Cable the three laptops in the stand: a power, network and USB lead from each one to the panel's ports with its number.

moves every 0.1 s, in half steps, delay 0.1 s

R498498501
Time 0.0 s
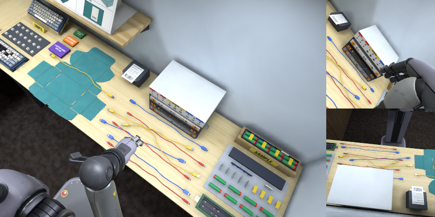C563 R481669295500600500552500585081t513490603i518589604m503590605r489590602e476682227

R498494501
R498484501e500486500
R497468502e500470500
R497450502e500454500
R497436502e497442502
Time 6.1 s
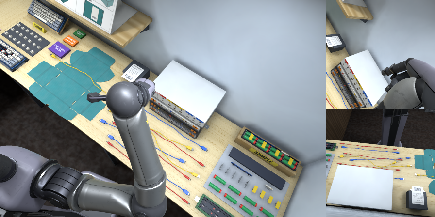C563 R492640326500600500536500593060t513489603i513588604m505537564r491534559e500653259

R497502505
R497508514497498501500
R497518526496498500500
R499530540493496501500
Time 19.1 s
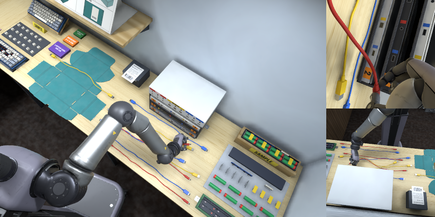C563 R542763336571570504494501600003t515526591i516545592m505538552r491536547e473673330

R428498561502452501500
R427502563500452500500
R428504561500452500500
R427506563500452500500
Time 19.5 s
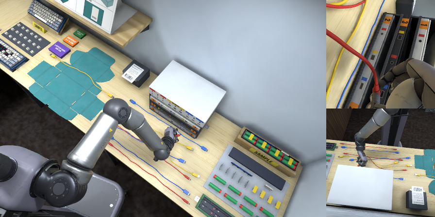C563 R530763347567571523466501594003t515526591i516545592m505538552r491536547e469672332

R428508561500452500500
R427510563500450500500
R430512562500450500500
R431512560500452500500
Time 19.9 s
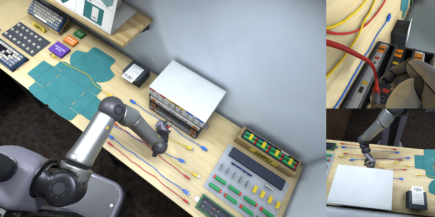C563 R520765356559571539444501583003t515526591i516545592m505538552r491536547e465674335

R434512558500454500500
R441512550500460500500
R453510540500468500500
R467506527502478501500
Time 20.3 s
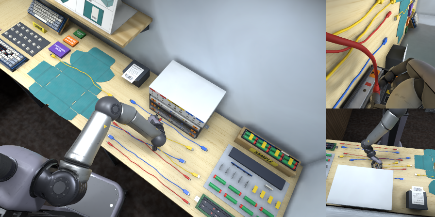C563 R508767367547571553424501565003t515526591i516545592m505538552r491536547e461677336

hold
hold
R496498500500498500500
R498498499
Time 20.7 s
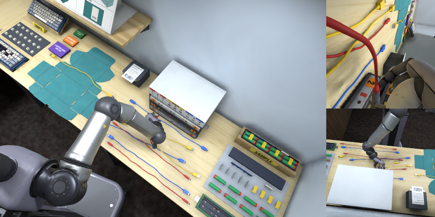C563 R504768370541571558418500558003t515526591i516545592m505538552r491536547e460678337

hold
R499506502
R501526510
R504546518
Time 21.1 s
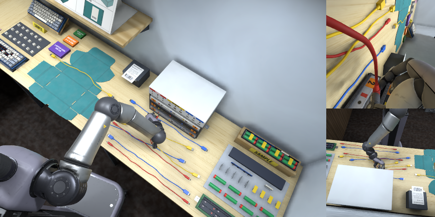C563 R504768370541571558418500557003t515526591i516545592m505538552r491536547e460679337

R506550522
R507544520
R507526517
R507512515
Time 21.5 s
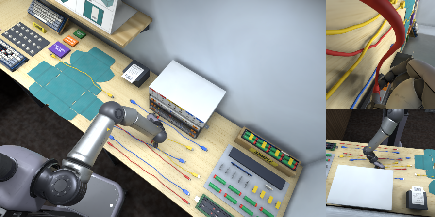C563 R506776374541571558418500557003t515526591i516545592m505538552r491536547e462685336

hold
hold
hold
hold
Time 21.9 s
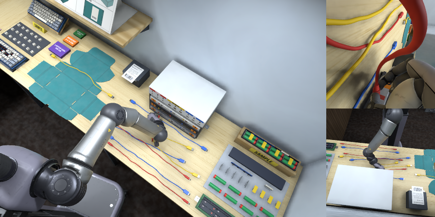C563 R507778376541571558418500558003t515526591i516545592m505538552r491536547e463687335

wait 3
R496500498
hold
Rt499505497i501493496
R498498499
hold
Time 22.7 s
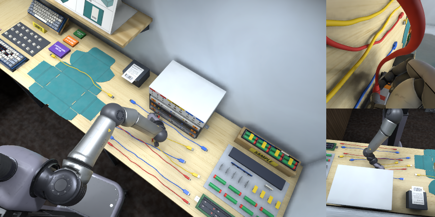C563 R507778376541571558418500558003t515526591i516545592m505538552r491536547e463687335

hold
R499494502t501507497i502492495
R501490503t501510495i502489492m500500501
R502490505
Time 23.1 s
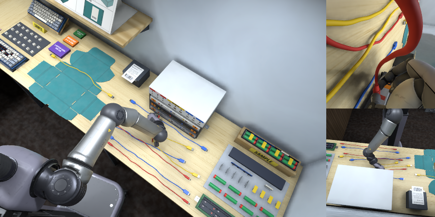C563 R507778376541571558418500558003t514526591i516545592m505538552r491536547e463687335

R502494505t501512495i501488492
R502498505t502512495r500501500
R503498504
R503498504
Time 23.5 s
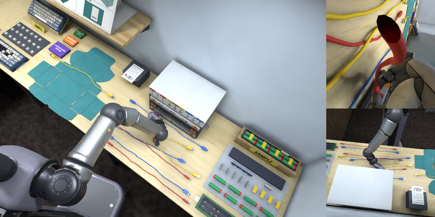C563 R507777376541571558418500558002t513526591i517545592m505538553r491536547e463687335

R502498505t502513494i502487491m500500499
Rt503516492i503485489
Rt503518490i503483487
Rt503520488i504481485
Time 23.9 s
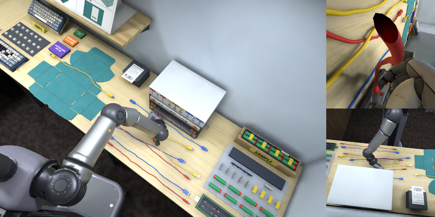C563 R508777377541571557418500558003t513526591i516544592m505538553r491537547e464687335

Rt504523486i505480483
Rt504524484i505478481
hold
hold
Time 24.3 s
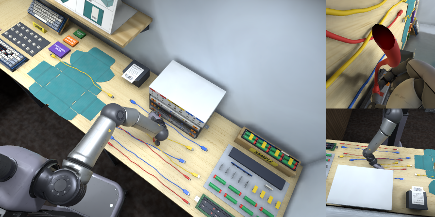C563 R508777377541571557418500558003t514526591i516544592m505538552r491537547e464687335

R501498503500498500500
R503498504500496500500
R504500505
R503500506500496500500
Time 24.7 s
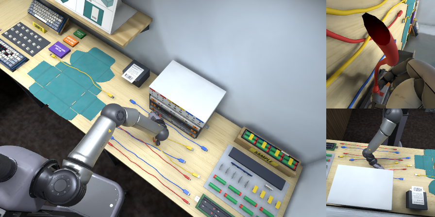C563 R508777377540571558418500557002t514526591i516544592m505538552r491537547e464687335

R505500507500496500500
R507498508500494500500
R509500509
R508500511500494500500
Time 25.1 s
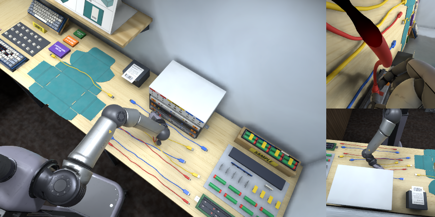C563 R508777377538571559416500554002t514526592i516544592m505538552r491537547e465688335

R509500512501494498500
R509502512501494498500
R509502512500494500500
R508504511500494500500
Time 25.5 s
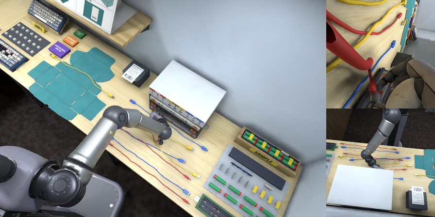C563 R509776378537571560414500552001t515527591i516544592m505538552r491537547e466689334

hold
hold
hold
hold
R499504502t502518489i504483486
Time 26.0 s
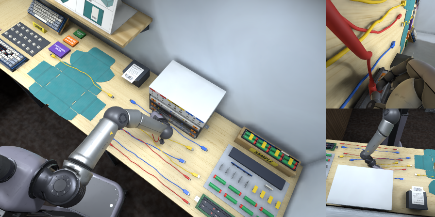C563 R510776378535571561413500550001t515527591i516544592m505538552r491537547e467690334

R495500497t500507497i501493496
R493498492500506500500t500499500i500501500
R491494488500510500500t500498500i500502500
R488492484498514499500t501496500i500504500
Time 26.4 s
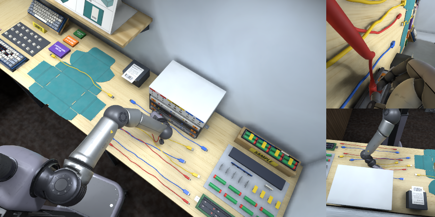C563 R509776378536571561414500551002t514527591i516544593m505538552r491537547e466689334

R490490485498514499500t500495500i499505500
R492492489500510500500t500494500i499510500m500499504r500498503
R497496494500506500500t500499500i499508499m500498506r500498505
Rt500501500m500499507r500498506
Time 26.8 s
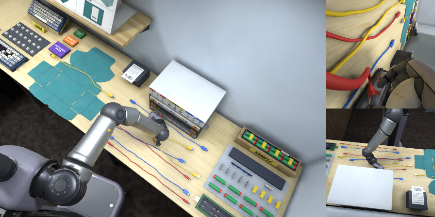C563 R508775376541571558418500557011t515521591i515552593m505537554r491536548e464686335

Rm500500505r500499505
Rm500501504
Rm500500503r500500502
R500500500m500500502
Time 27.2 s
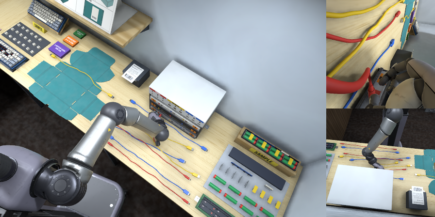C563 R508775376541571557418500558011t515523591i515556592m505537561r491534554e464685335

R504504505r500500501
R507508504
R505512503
R502510501
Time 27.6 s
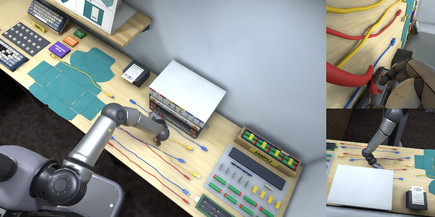C563 R509776376541571557418500558011t515523591i515556592m505536562r491534555e464686335

hold
hold
hold
Rt500505500i501495500
hold
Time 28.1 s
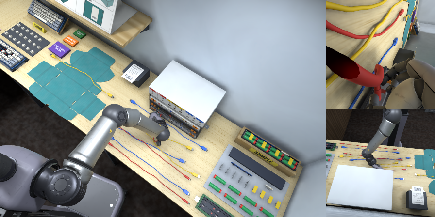C563 R510777376541571557418500558010t515523591i515556592m505536562r491534555e465688335

hold
Ri500495500
Rt500501500i500495500
Rt499497500i500495500
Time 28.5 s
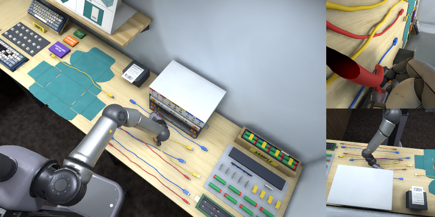C563 R510777376541571557418500558003t515528591i515550592m505536562r491534555e465688335

Rt500499499i500499499
Rt500503498i501497497m500500498r500500498
Rt501507497i501494496m500500497
Ri501494496r500500497
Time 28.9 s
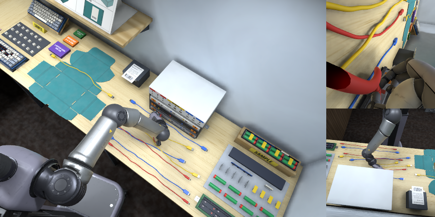C563 R510777377541571557418500558003t515527590i515548591m505536562r491534555e465688335

Rt501507497i502492496m500500497
Rm500500497r500500498
Rr500500498
Ri500492496m500500497r500500498
Rr500500498
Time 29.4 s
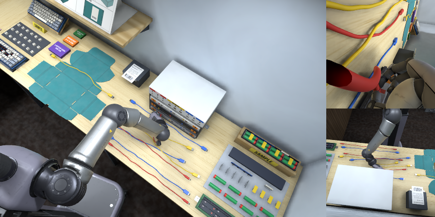C563 R510777377541571557418500558001t515528590i517547591m505537557r491534552e465688335

hold
Rt501507497m500500498r500501498
hold
Rt502510495i502490494m500501499r500501498
R498498499500504500500t503517491i504484489r500501499
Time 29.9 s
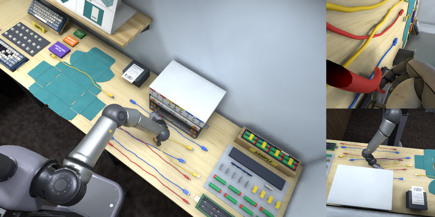C563 R509777376541571557418500558001t514528590i515547592m505537554r491535549e465688335

R497500501500506500500t504523485i505479483
R496500503500508500500
R498500504500508500500t504524484i505477481m500500499r500501499
R498498504
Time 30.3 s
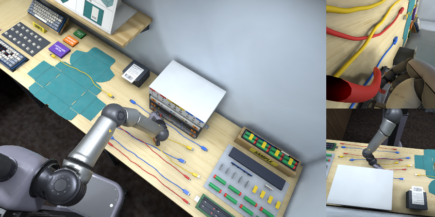C563 R509777377543571556420500560001t514528590i516548592m505537554r491536548e464687335

hold
hold
R500500504
R502500505
R502500505500498500500
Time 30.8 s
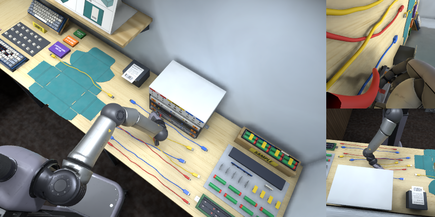C563 R509777377544571555421500562001t515528591i516547592m505537553r491537547e464687335

R503500506500496500500
R505500507
R504500509501496498500
R506500510501496498500
